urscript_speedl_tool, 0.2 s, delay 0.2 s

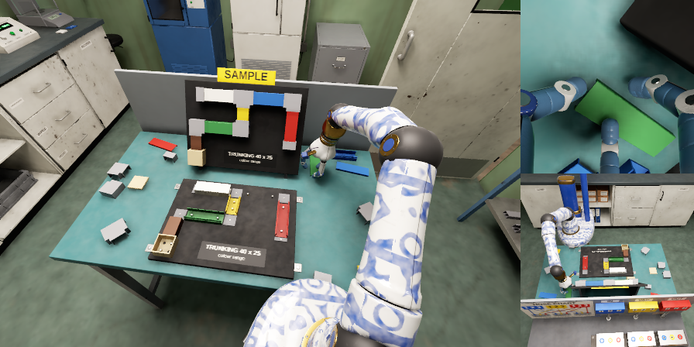R 204 667 601, -15 99 3, -5 -3 100, 44, tips 0 -30 147, 26 15 147, -25 18 146. Base. Camera 1554, 0 76 66, 100 0 0

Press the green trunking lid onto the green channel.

speedl(in_tool([-0.008, -0.038, -0.004, 0.00, 0.00, 0.00]), a=5)
rq_move(170)
set_thumb([0.000, 0.000, 0.000])
set_index([0.000, 0.000, 0.000])
set_middle([-0.003, -0.005, 0.000])
set_base([0.000, 0.000, 0.00])
